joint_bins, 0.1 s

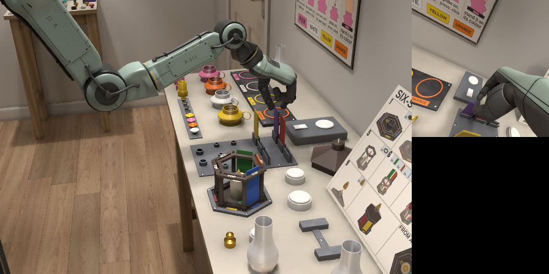R joints 3 20 90 -9 -70 25, 728 -38 973, 10 10 -99, 90 -43 5, 4, tips 20 40 149, 21 73 150, 8 52 89, -13 48 79. Torso joints 767. Base. Camera 20 -1108 1556, 36 80 -47, 90 -43 -3

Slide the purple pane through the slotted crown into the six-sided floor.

128 128 127 128 129 128 10 128 128 128 128 128 128 128 128 128 128 128 128 128 128 128 128
